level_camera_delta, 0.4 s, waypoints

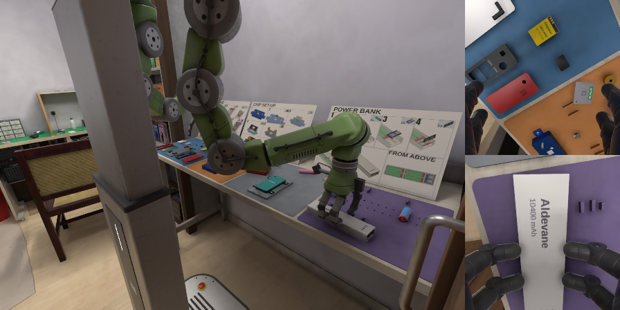R 281 389 517, 1 100 1, 81 -1 59, 41, tips 19 -28 131, 18 29 131, -18 28 131, -18 -28 131. L -177 272 1160, 0 100 0, 99 0 15, 126, tips 18 74 147, 18 -74 147, -18 -74 147, -18 74 147. Base. Camera 409, -2 34 94, 100 6 0

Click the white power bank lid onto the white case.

R497512499500500501485t500507498i500490497m500490497r500509497 L499500500 B500500500
